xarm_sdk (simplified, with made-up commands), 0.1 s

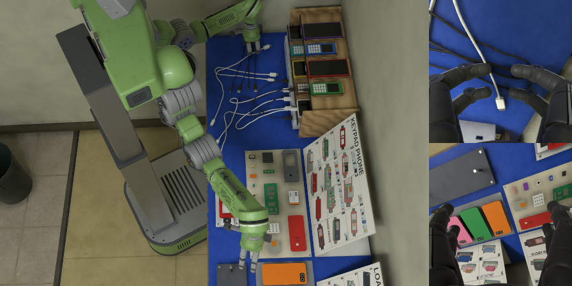R 98 -601 1007, 0 0 -100, 70 71 0, 126, tips 18 -74 147, 18 74 147, -18 74 147, -18 -74 147. L 548 203 824, 0 0 -100, 27 96 0, 24, tips 18 20 130, 18 -20 130, -18 -20 131, -18 20 130. Base. Camera -124 -968 2527, 17 44 -88, 88 -47 -6
right.set_servo_cartesian([98.3, -600.9, 1006.5, -179.9, 0.1, 135.4])
right.set_gripper_position(850)
right.move_thumb(18.4, -73.9, 146.7)
right.move_index(18.4, 73.7, 146.7)
right.move_middle(-18.4, 73.7, 146.7)
right.move_ring(-18.4, -73.7, 146.7)
left.set_servo_cartesian([548.0, 202.7, 823.5, 179.9, 0.1, 164.6])
left.set_gripper_position(160)
left.move_thumb(18.3, 20.1, 130.4)
left.move_index(18.4, -19.6, 130.5)
left.move_middle(-18.4, -19.8, 130.7)
left.move_ring(-18.4, 19.7, 130.5)
base.move(0.0, 0.0, 0.0)

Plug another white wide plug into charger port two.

right.set_servo_cartesian([98.1, -600.7, 1006.6, -179.9, 0.1, 135.4])
right.move_index(18.4, 73.6, 146.7)
right.move_middle(-18.4, 73.6, 146.7)
right.move_ring(-18.4, -73.6, 146.7)
left.set_servo_cartesian([560.1, 196.7, 818.1, 180.3, -2.5, 169.6])
left.set_gripper_position(108)
left.move_thumb(18.3, 16.1, 129.4)
left.move_index(18.4, -16.6, 129.5)
left.move_middle(-18.4, -15.8, 129.7)
left.move_ring(-18.4, 16.7, 129.5)
base.move(0.1, 0.0, 0.0)
